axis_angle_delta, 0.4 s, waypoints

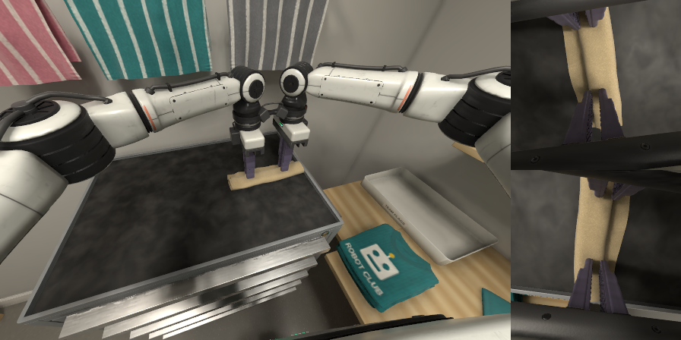R 538 -158 991, 0 0 -100, 99 15 0, 12. L 521 -44 991, -1 0 -100, -99 -15 1, 11. Base. Head -8 45. Camera 149 -11 1374, 70 -10 -71, -14 -99 0

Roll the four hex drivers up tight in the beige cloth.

right position: 2.2 0.3 -0.2; rotation: -0.34 -0.80 -0.50 0.2; gripper: 1.1
left position: 2.3 0.4 -0.3; rotation: 0.43 -0.73 -0.52 0.1; gripper: 1.1
base: 0.0 0.0 0.0
head: 0.0 -0.2
